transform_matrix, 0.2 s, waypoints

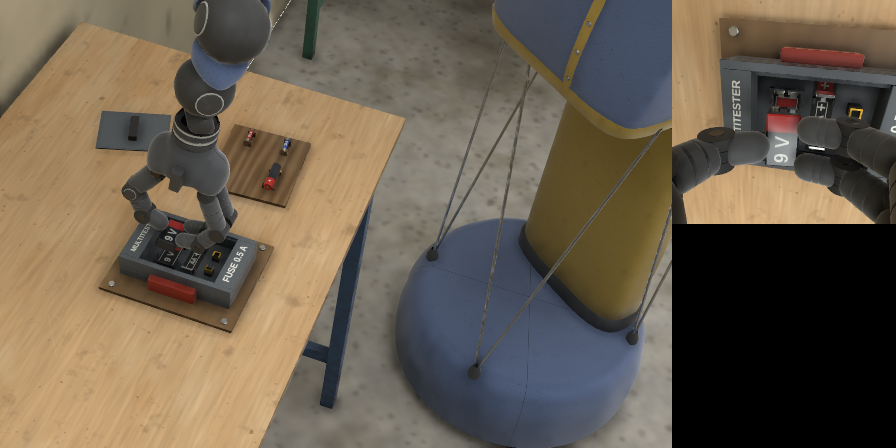R 889 48 71, 15 -3 -99, -64 75 -12, 18, tips 0 -22 159, 15 19 160, -15 19 160. Base. Camera 1354 1005 1243, -42 -54 -73, -85 52 10
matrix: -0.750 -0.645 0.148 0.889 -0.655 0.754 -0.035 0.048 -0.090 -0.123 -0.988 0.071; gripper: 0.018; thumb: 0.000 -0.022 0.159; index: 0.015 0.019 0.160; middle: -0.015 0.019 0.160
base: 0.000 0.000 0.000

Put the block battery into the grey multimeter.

matrix: -0.758 -0.636 0.143 0.891 -0.647 0.761 -0.044 0.048 -0.081 -0.126 -0.989 0.060; gripper: 0.003; thumb: 0.000 -0.017 0.157; index: 0.015 0.014 0.158; middle: -0.015 0.014 0.158
base: 0.000 0.000 -0.001
